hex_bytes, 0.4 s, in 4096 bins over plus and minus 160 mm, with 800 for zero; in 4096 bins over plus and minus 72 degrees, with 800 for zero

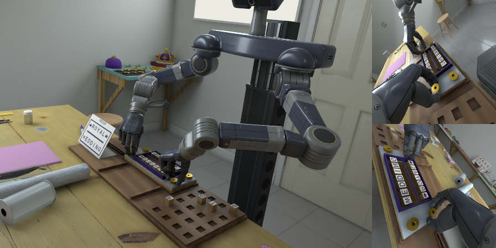R -145 479 1067, -2 100 -5, -17 -5 -98, 27, tips 16 26 124, 24 68 125, 6 68 125, -10 40 64, -21 38 57. L 15 479 880, -4 100 5, 63 6 -78, 23, tips 16 -29 124, 24 -67 125, 5 -66 124, -9 -41 57, -22 -41 51. Base. Camera 530, 3 32 95, 99 -10 0

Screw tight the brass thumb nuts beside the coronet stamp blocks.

7EA8067FD80083A443B628037FA80C8008008008008008008037F980C7FC80580F8157FC80B7F97C8435C24800800800800800800800800800800800800800800800800800800
